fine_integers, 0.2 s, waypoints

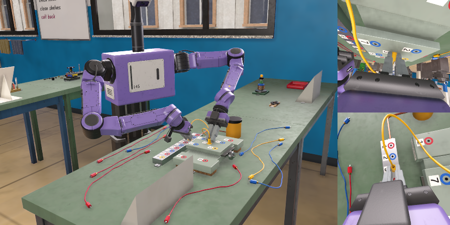R 327 108 47, -28 62 -73, 91 41 0, 12. L 488 116 87, 28 -62 -73, 91 42 0, 12. Base. Camera 1517 -715 605, -82 49 -29, 52 85 -3
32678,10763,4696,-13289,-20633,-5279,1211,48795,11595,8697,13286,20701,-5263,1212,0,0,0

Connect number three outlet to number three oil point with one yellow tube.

32676,10682,4772,-13290,-20632,-5277,2711,48709,11510,8779,13291,20687,-5282,2712,-5,0,-7
